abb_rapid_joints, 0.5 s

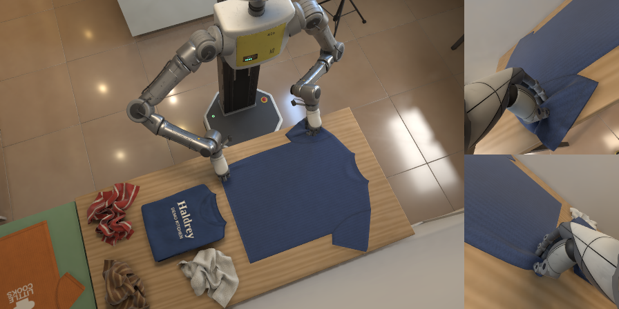R joints 22 67 -45 117 -152 58 -119, 498 -307 817, 1 0 -100, 100 -1 1, 13, tips 16 33 134, 25 64 135, 7 62 135, -11 61 132. L joints 0 36 -48 131 -7 -82 57, 428 185 817, 0 0 -100, -100 1 0, 13, tips 16 -34 134, 25 -64 135, 7 -63 135, -11 -61 131. Torso joints 782. Base. Camera 959 -435 2459, -31 11 -94, 34 94 0
T_ROB_R: MoveAbsJ [21.5,67.1,-45.1,116.8,-151.6,57.8,-119.1], vmax, fine, tool0;
T_ROB_R: g_MoveTo 13.5;
T_ROB_R: Set_thumb [15.7,33.3,134.2];
T_ROB_R: Set_index [24.9,63.7,135.0];
T_ROB_R: Set_middle [6.6,62.4,135.2];
T_ROB_R: Set_ring [-11.2,61.0,131.5];
T_ROB_L: MoveAbsJ [0.4,35.5,-47.7,131.2,-7.3,-82.2,57.0], vmax, fine, tool0;
T_ROB_L: g_MoveTo 13.4;
T_ROB_L: Set_thumb [15.9,-34.3,134.1];
T_ROB_L: Set_index [24.9,-64.4,135.0];
T_ROB_L: Set_middle [6.7,-63.3,135.2];
T_ROB_L: Set_ring [-11.2,-61.3,131.4];
Set_torso [782.1];
Set_base [0.0,0.0,0.0];

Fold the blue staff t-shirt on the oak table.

T_ROB_R: MoveAbsJ [22.0,66.6,-45.3,115.8,-151.3,57.5,-119.6], vmax, fine, tool0;
T_ROB_R: g_MoveTo 0.3;
T_ROB_R: Set_thumb [17.2,42.2,134.4];
T_ROB_R: Set_index [24.8,55.6,134.9];
T_ROB_R: Set_middle [6.6,53.2,135.2];
T_ROB_R: Set_ring [-11.1,51.9,131.6];
T_ROB_L: MoveAbsJ [0.8,35.4,-47.5,130.5,-6.8,-82.1,56.9], vmax, fine, tool0;
T_ROB_L: g_MoveTo 0.0;
T_ROB_L: Set_thumb [17.4,-41.9,134.3];
T_ROB_L: Set_index [24.9,-57.3,135.0];
T_ROB_L: Set_middle [6.7,-54.1,135.3];
T_ROB_L: Set_ring [-11.2,-51.7,131.5];
Set_base [0.1,0.1,0.0];
